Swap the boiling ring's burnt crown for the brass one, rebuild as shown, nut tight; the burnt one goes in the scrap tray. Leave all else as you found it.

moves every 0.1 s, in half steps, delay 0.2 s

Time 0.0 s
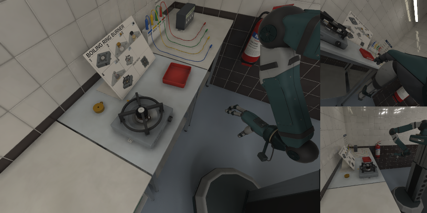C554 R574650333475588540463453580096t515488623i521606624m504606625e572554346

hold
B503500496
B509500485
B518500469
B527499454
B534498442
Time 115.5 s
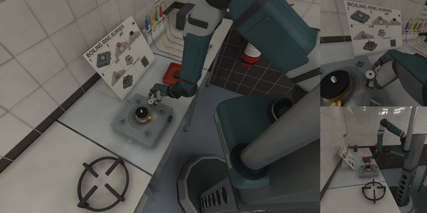C554 R483659372446582481467500594024t515520624i515575625m507543574e532530350

Ri500501501
hold
R500502500t500505500i500495500
hold
Ri500494500
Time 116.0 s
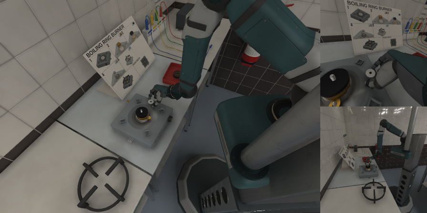C554 R483660372446582481467500594024t515519624i515574626m507543574e531532351

Rt500504500i500495500
Rt500504500i500495500
Ri500494500
Rt500502499i500496499
Rt500507498i501492497m500500498
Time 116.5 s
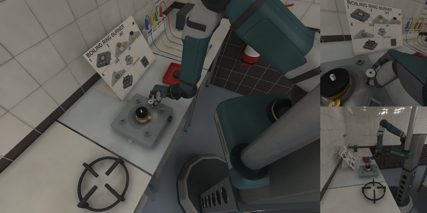C554 R483661372446582481467500594015t515525625i515567626m507543574e531532351

Rt501512497i502487496m500500497
Rt501513497
Rt501513497m500500497
Rm500500497
Rt501513497m500500497
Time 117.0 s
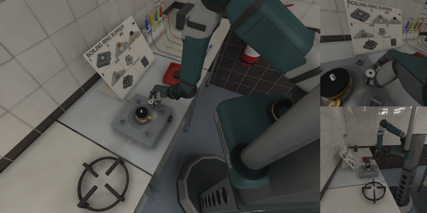C554 R483661372446582481467500594014t515525624i515565625m507544571e531532351

Rm500500497
Rt501511498i501490498m500500497
R500496500t501505499i501496499m500500497
R500482500i501495499m500500497
R501462497m500501498
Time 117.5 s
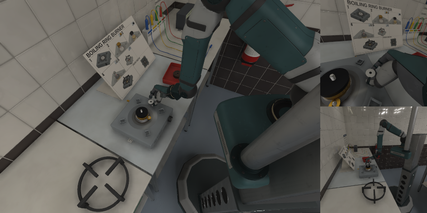C554 R483661372446582481467500594014t515526624i515565625m507544567e531532351

R497440492500498500500
R492426484500494500500
R477432460500488500500
R464450437500482500500
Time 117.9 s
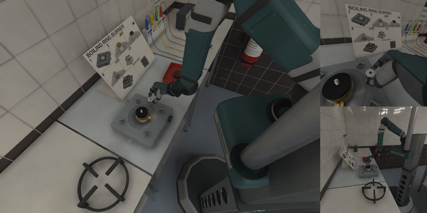C554 R483653371446582481467500594015t515525624i515566625m507544564e535525348

R458474427500480500500t500506499m500500501
R460494431500482500500t500507499i501492498
R473512451500488500500t500509498i501491497m500500499
R486520471498494501500t501509498i501490497
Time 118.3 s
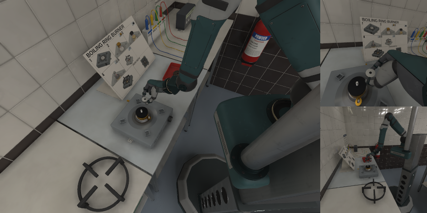C554 R477643360448582476457499590015t515525624i515566625m507545564e538516338

R494516487t501510498
R497506495500498500500
Rt501506499i501495499
Rt501505499
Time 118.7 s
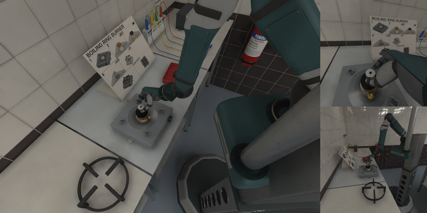C554 R473646353450582472452500588015t515525624i515565625m507545563e534519336

Rm500500501
R502504499
R502508499498500501500
R502510499
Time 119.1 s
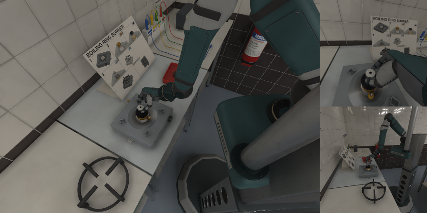C554 R473646353450582472451500587015t515525624i515566625m507545564e534519336

R502510499
R502512499
R500512500
R500508500
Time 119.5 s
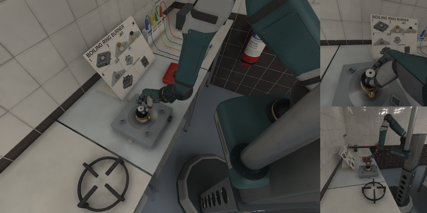C554 R473648353450582472451500587015t515525624i515566625m507545564e532520336

hold
R502500499500500500500t501506499m500500501
hold
Rt500505499
Rt500502500i500497500
Rt500499500i500501500m500500499
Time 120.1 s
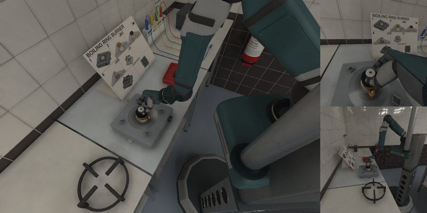C554 R473650353450582472451500587016t515525624i515567626m507545565e531522337

Rt500497500i500502500
Rt500495500i500504500
Rt500487500i500514500m500499503
Rt500484500i500519500m499500506
Ri500515500m499499507
Rm499500506
Rm500500504
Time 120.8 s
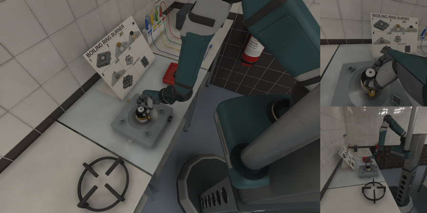C554 R473650352450582472451500587032t515514624i515580626m507544567e531522337

Rm500500503
hold
R500498500
R498496501505494492500
